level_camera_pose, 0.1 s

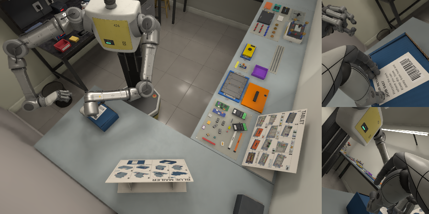R -634 940 600, 65 71 28, 65 -71 27, 7, tips 17 34 122, 18 68 124, 7 47 80, -11 43 71. L -484 1003 492, 0 100 -1, 87 -1 -50, 37, tips 14 -24 134, 25 -77 135, 7 -77 135, -11 -43 71. Base. Camera 1092, 0 87 49, 100 0 0
R341735400565571528565429527007t500500500i500500500m500500500r500500500 L379751373500600499587499450037t500500500i500500500m500500500r500500500 B500500500

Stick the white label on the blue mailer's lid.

R341735400565571528565429527016t499492501i499507500m500501499 L380749373503600498587497451057t499508500i500487501m500482503
